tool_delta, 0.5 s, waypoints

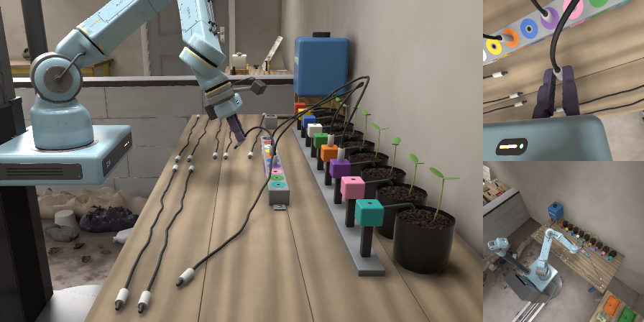R -5 250 942, 41 91 -7, -17 0 -99, 11. Base. Camera 359, 0 31 95, 100 1 0

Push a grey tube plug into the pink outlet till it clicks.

R522528517511557487489 B500500500
